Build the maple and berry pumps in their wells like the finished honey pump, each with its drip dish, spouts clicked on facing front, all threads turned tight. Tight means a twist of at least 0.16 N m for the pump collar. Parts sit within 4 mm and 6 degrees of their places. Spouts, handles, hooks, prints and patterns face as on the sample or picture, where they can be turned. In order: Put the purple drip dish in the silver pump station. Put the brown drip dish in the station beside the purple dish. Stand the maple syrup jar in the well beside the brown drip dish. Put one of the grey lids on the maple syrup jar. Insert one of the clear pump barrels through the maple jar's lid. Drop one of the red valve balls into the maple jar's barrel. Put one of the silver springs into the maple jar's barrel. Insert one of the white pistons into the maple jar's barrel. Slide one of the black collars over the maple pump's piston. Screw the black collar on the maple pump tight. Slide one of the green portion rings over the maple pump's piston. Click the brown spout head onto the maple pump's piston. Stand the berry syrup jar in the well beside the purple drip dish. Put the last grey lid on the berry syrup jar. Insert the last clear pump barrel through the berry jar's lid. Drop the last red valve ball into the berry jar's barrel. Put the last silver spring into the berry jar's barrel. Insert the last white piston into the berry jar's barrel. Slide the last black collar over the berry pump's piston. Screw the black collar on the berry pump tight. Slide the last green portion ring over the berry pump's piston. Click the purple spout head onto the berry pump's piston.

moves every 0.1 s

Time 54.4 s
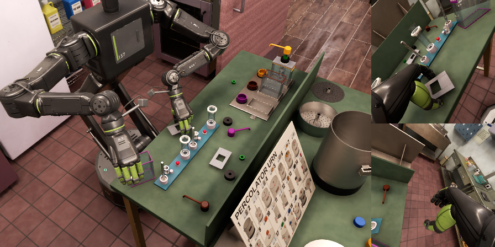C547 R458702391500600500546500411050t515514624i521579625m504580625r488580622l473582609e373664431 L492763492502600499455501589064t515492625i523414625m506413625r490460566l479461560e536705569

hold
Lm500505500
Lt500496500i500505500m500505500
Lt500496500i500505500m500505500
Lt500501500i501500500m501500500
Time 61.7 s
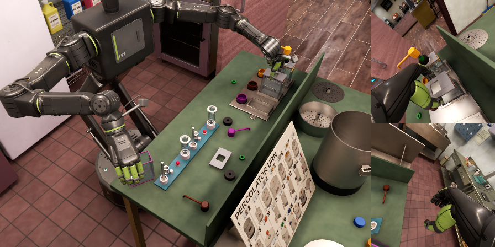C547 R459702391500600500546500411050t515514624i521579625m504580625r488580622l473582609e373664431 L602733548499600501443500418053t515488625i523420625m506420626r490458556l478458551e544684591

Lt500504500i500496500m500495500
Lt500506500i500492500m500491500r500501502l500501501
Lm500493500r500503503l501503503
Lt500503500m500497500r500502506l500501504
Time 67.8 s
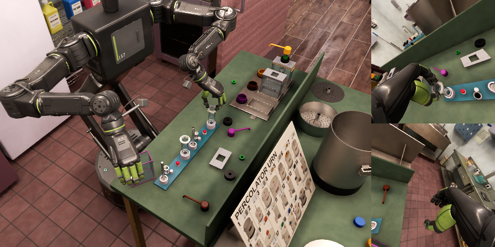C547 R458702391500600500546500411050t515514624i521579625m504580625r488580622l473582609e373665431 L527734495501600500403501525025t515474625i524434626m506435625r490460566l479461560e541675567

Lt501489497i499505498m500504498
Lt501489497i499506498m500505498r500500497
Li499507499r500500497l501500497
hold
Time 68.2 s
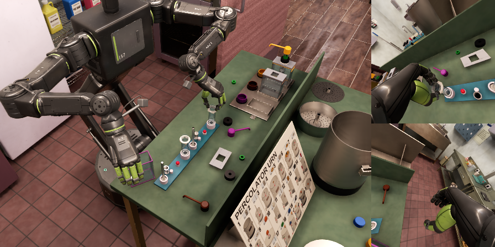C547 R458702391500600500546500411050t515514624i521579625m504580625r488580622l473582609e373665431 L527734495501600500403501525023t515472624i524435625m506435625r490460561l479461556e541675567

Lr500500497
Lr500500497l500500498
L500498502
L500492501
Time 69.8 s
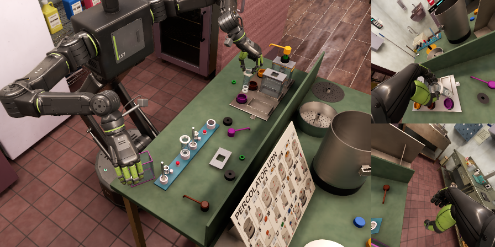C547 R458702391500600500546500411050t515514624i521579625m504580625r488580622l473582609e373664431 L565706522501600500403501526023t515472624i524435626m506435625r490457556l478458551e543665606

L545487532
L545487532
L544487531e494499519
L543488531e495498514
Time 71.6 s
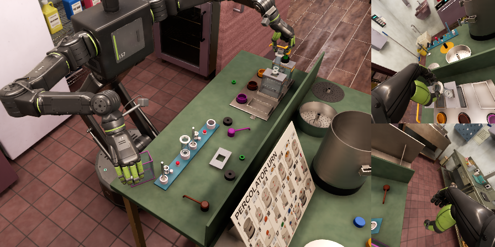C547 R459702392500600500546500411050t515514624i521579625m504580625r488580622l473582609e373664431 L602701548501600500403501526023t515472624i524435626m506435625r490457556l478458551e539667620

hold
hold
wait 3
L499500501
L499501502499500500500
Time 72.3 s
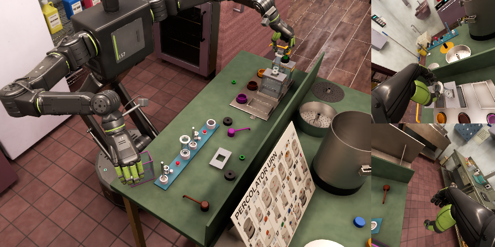C547 R459702392500600500546500411050t515514624i521579625m504580625r488580622l473582609e373664431 L602701548501600499403501526023t515472624i524435626m506435625r490457556l478458551e539667620

L499502502498500499500
L499503502497500499500
L499502502
L499501502498501500500
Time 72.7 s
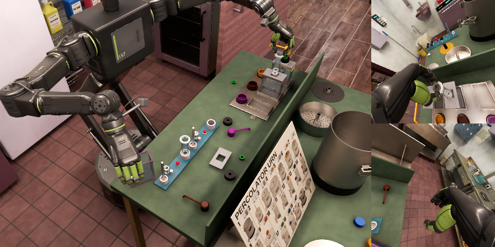C547 R459702392500600500546500411050t515514624i521579625m504580625r488580622l473582609e373664431 L602702548502600496403503526023t515472624i524435626m506435625r490457556l478458551e538668622

L499501501
L499501501
L499502500
L499503500
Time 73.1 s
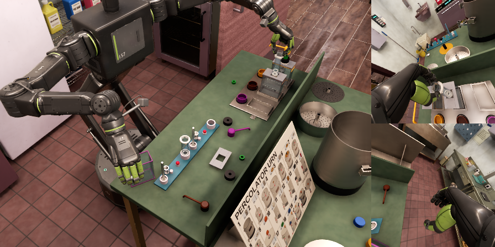C547 R459702392500600500546500411050t515514624i521579625m504580625r488580622l473582609e373664431 L602704548502600495404503526023t515472624i524435626m506435625r490457556l478458551e538668623

L499504500
L499503501
L499502501
hold
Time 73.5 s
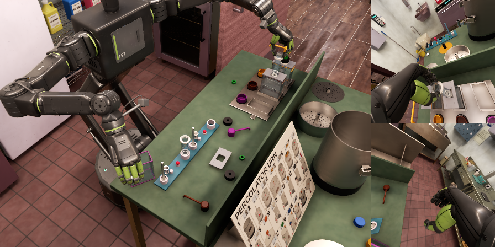C547 R459702392500600500546500411050t515514624i521579625m504580625r488580622l473582609e373664431 L602705548502600495404503526023t515472624i524435626m506435625r490457556l478458551e538669623

hold
hold
L499505501
L499512501
L499518501
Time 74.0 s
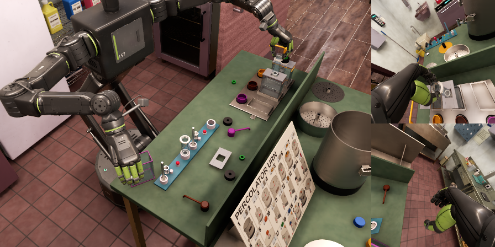C547 R459702392500600500546500411050t515514624i521579625m504580625r488580622l473582609e373664431 L602707548502600495404503526023t515472624i524435626m506435625r490457556l478458551e537670623

L499522500
L499523501
L499523501
L499523501
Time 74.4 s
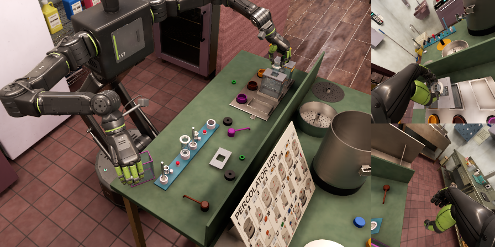C547 R459702392500600500546500411050t515514624i521579625m504580625r488580622l473582609e373664431 L602717549502600495404503526023t515472624i524435626m506435625r490457556l478458551e537673624

L499522500
L499519500t502490498i499507498m500504500
L499514500
L499509501
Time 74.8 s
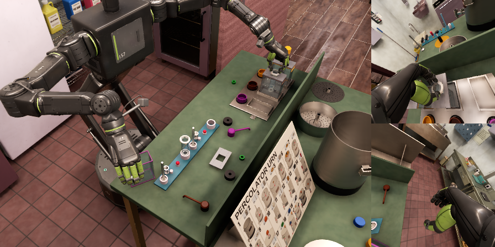C547 R459702392500600500546500411050t515514624i521579625m504580625r488580622l473582609e373664431 L602727548502600495404503526023t516473624i524435626m506435626r490457556l478458551e537675623

L499506501e501499499
Le501497499
hold
hold
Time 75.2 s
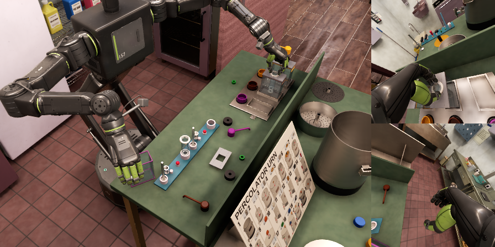C547 R458702392500600500546500411050t515514624i521579625m504580625r488580622l473582609e373664431 L602729548502600495404503526023t516473624i524435626m506436626r490457556l478458551e538675623

hold
hold
Lt500489497m500504498
L500500501
hold
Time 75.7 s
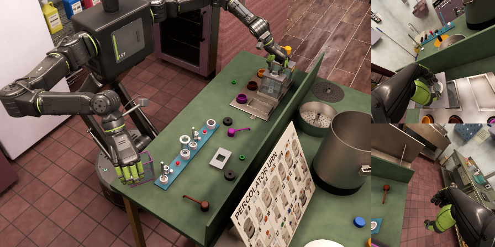C547 R459702391500600500546500411050t515514624i521579625m504580625r488580622l473582609e373664431 L602729548502600495404503526023t516473624i524435626m506436625r490457556l478458551e538675623

hold
Lt500492498i499505498m500502499
Lt500497500i500502500m500501500
Lt500501500i500499500m500499500
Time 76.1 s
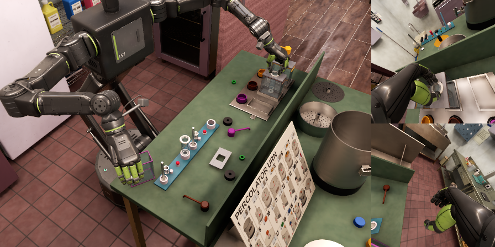C547 R459702391500600500546500411050t515514624i521579625m504580625r488580622l473582609e373664431 L602729548502600495404503526024t516474625i524435626m506436625r490457556l478458551e538675623

Lt500503500i500497500m500497500
Lt500505500i500495500m500495500
Lt500509500i500490500m500490500r500502504l500502504
Lt500505500i500493500m500489500r500501504l500501503
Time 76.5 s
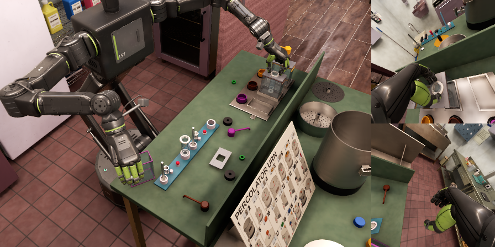C547 R459702392500600500546500411050t515514624i521579625m504580625r488580622l473582609e373664431 L602730548502600495404503526034t516479625i524429626m506430625r490458557l478459551e538675623

Lm500494500r500502507l501502506
Lt499500500m500499500l501500503
Lm500502500r500500504l500500503
L499498500r500500502l500500502
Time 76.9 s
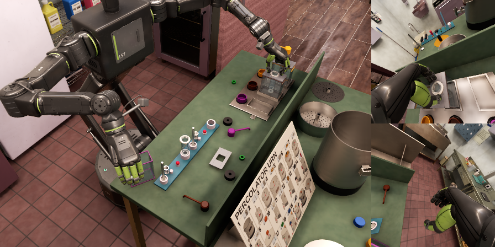C547 R459702392500600500546500411050t515514624i521579625m504580625r488580622l473582609e373664431 L602730549502600495404503526041t515481625i524425626m506425625r490459564l478460557e538675623

L499492500r500500502
L497486499
L489480493r500500502l500500501
L478478485501502500500t500496500i500504500m500504500l501501501
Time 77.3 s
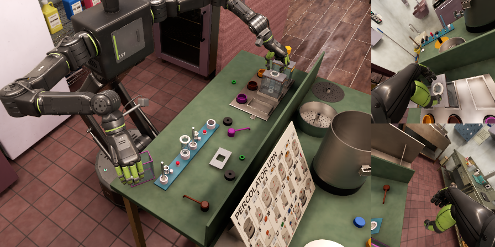C547 R459702392500600500546500411050t515514624i521579625m504580625r488580622l473582609e373664431 L599723546502600495404503526041t515481625i524425626m506426625r490459566l478460559e537674623

L467488476501503500500t500494499i500503499m500502499r500501500
L460502470501504500500t500496500i500504500m500503500
L458511468500504500500t501494499i499503500m500502500r500500499
L458515469500504500500t500500501i500501500m500501501r500500501e508502482
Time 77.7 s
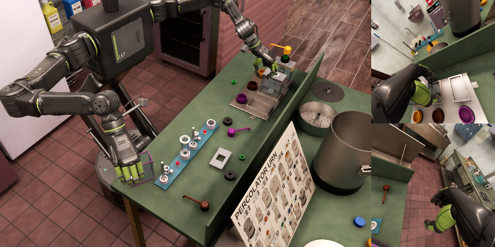C547 R459702391500600500546500411050t515514624i521579625m504580625r488580622l473582609e373664431 L583725533502600496405503532031t515475624i523430625m506429625r490460566l479461559e539674619

L458516469501504500500t500494499i500503500m500503500r500500499e508501478
L458516470501503500500t500502500i500499500m500500501r500500501e508503474
L458517470501503501500t500502500i500499500e508505471
L458516469500504501500m500499500
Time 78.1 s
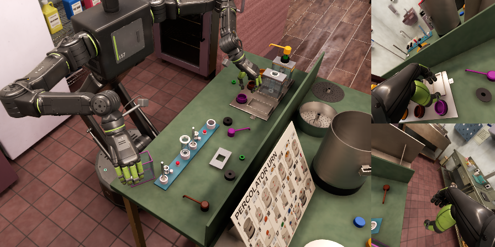C547 R458702391500600500546500411050t515514624i521579625m504580625r488580622l473582609e373664431 L565732519502600498407503537031t515476624i524430625m506430626r490460566l479461559e543675609

L458515470500504500500
L459515470500504500500
L459516469501504500500
L459516470501504500500e500509457
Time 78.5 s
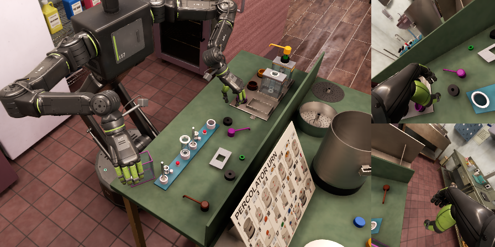C547 R459702391500600500546500411050t515514624i521579625m504580625r488580622l473582609e373664431 L547740505502600498409503542032t515476624i524429625m506430625r490460566l479461559e545680593

L458515470500504500500e497508455
L459515470500504500500
L460516471501503501500
L462514473501503501500
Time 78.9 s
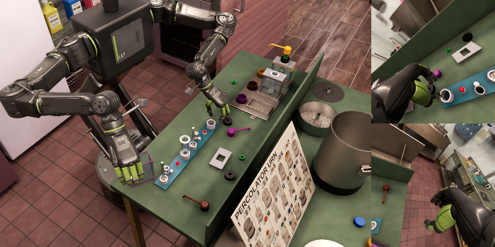C547 R458702391500600500546500411050t515514624i521579625m504580625r488580622l473582609e373664431 L531746494501600499411502546032t515476624i524429625m506430625r490460566l479461559e543685574

L468512477500503500500e489508465
L475509482500502500500e490506473
L483505488500502500500
L489503494
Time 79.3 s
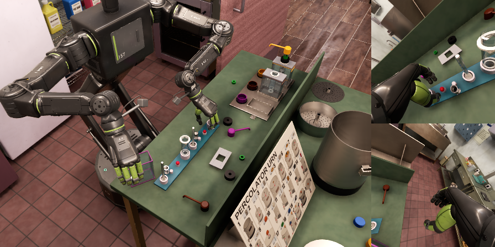C547 R458702391500600500546500411050t515514624i521579625m504580625r488580622l473582609e373664431 L519751484501600500413501550032t515476624i524429625m506430625r490460566l479461559e538688561

hold
L499500501
hold
L500499501
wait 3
L501498501
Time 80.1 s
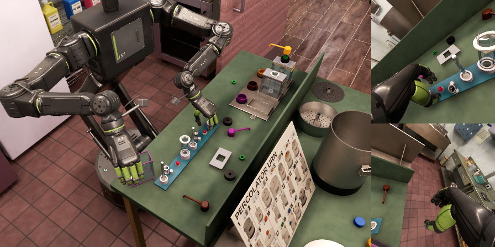C547 R458702391500600500546500411050t515514624i521579625m504580625r488580622l473582609e373664431 L519751484501600500413501550032t515476624i524429625m506430625r490460566l479461559e538689560

hold
hold
hold
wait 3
L499505502i500501500
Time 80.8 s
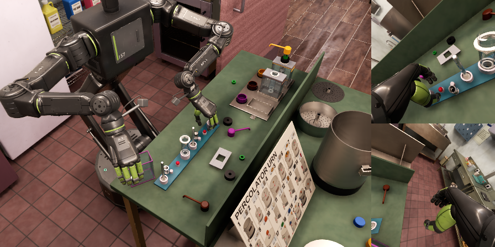C547 R458702391500600500546500411050t515514624i521579625m504580625r488580622l473582609e373664431 L519751484501600500413501550032t515476624i524429625m506430625r490460566l479461559e538689560

L499511503
L499514502
L500514502499501500500
L500512502
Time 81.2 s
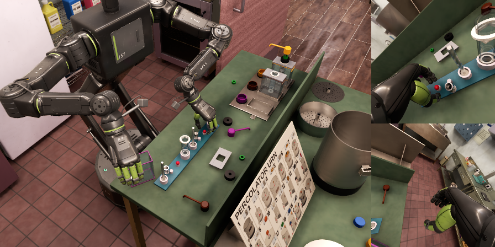C547 R458702391500600500546500411050t515514624i521579625m504580625r488580622l473582609e373664431 L519758484501600500414501550032t515477624i524430625m506430625r490460566l479461559e537692561

L500509502
L500505501
hold
hold
Lt500495500i500504500m500505500
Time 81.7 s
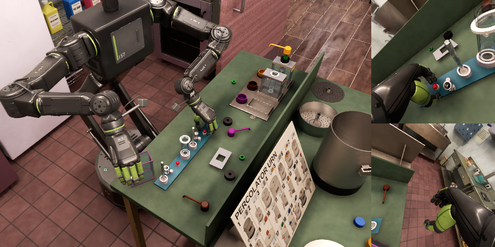C547 R458702391500600500546500411050t515514624i521579625m504580625r488580622l473582609e373664431 L519760484501600499414502550032t515477624i524430625m506430625r490460566l479461559e537694561

hold
Lt500495500i500504500m500505500
Lt500496500i500505500m500505500
Lt500496500m500505500
